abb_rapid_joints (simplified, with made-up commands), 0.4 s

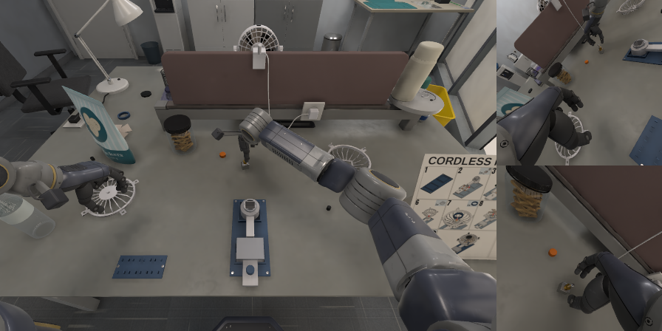R joints 4 67 -69 54 36 -64 42, 661 11 79, 0 -1 -100, 99 15 -1, 42, tips 15 18 125, 24 75 125, 6 75 126, -10 40 66, -22 40 60. L joints 88 54 -63 112 72 -89 -15, 411 345 172, 0 0 -100, -91 42 0, 50, tips 15 -14 124, 23 -79 125, 6 -79 125, -10 -40 66, -21 -39 59. Torso joints 515. Base. Head 0 48. Camera 113 2 624, 67 0 -74, 0 -100 0
T_ROB_R: MoveAbsJ [3.8,67.4,-68.6,54.4,35.6,-64.1,41.8], v10, fine, tool0;
T_ROB_R: g_MoveTo 42.4;
T_ROB_R: Set_thumb [15.2,17.9,124.6];
T_ROB_R: Set_index [24.1,75.1,125.5];
T_ROB_R: Set_middle [6.2,75.5,125.5];
T_ROB_R: Set_ring [-10.0,40.4,66.1];
T_ROB_R: Set_little [-21.7,39.5,59.6];
T_ROB_L: MoveAbsJ [87.8,54.4,-62.7,112.1,72.0,-88.6,-15.2], v10, fine, tool0;
T_ROB_L: g_MoveTo 49.8;
T_ROB_L: Set_thumb [15.2,-14.2,124.4];
T_ROB_L: Set_index [23.5,-79.0,125.2];
T_ROB_L: Set_middle [6.2,-78.9,125.1];
T_ROB_L: Set_ring [-10.2,-40.3,65.8];
T_ROB_L: Set_little [-21.4,-38.8,59.2];
Set_torso [514.9];
Set_base [0.0,0.0,0.0];
Set_head [0.0,47.9];

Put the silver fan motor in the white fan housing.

T_ROB_R: MoveAbsJ [3.2,66.7,-68.7,53.2,34.8,-63.2,42.4], v30, fine, tool0;
T_ROB_R: g_MoveTo 42.1;
T_ROB_R: Set_thumb [15.4,17.8,124.6];
T_ROB_R: Set_ring [-10.1,40.4,65.7];
T_ROB_R: Set_little [-21.5,39.6,59.7];
T_ROB_L: Set_thumb [15.3,-14.2,124.4];
T_ROB_L: Set_index [23.5,-79.2,125.2];
T_ROB_L: Set_middle [6.2,-79.1,125.1];
T_ROB_L: Set_ring [-10.2,-40.4,65.7];
T_ROB_L: Set_little [-21.5,-38.9,59.2];
Set_head [-0.2,47.9];
